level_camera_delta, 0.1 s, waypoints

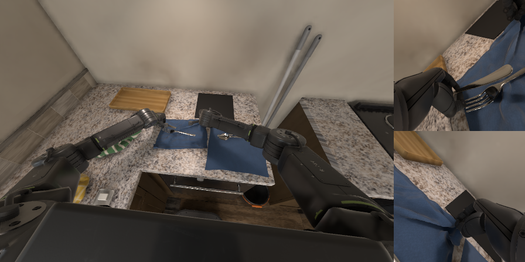R 30 595 499, -1 99 15, -5 -15 99, 0, tips 14 45 100, 17 50 106, 4 46 105, -10 41 103, -24 43 92. L -192 602 472, 0 100 3, -12 3 -99, 0, tips 15 -34 89, 16 -44 91, 6 -37 54, -9 -36 48, -18 -35 44. Base. Head 6 54. Camera 1541, 0 81 58, 100 0 0

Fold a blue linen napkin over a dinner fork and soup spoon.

R501499500500499500500t503519488i498478489m500491495r500500500l500501500 L463502516500500500500t500498499i500503499m500500500r500501500l501501500 B501500500 E499500
